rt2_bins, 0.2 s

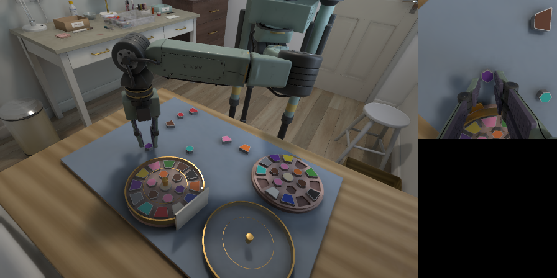R 726 -175 833, 0 0 -100, -74 68 0, 24. Base. Camera 1068 176 1257, -68 -32 -66, -47 88 7

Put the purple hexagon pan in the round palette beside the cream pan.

0 128 128 121 128 128 128 193 128 128 128
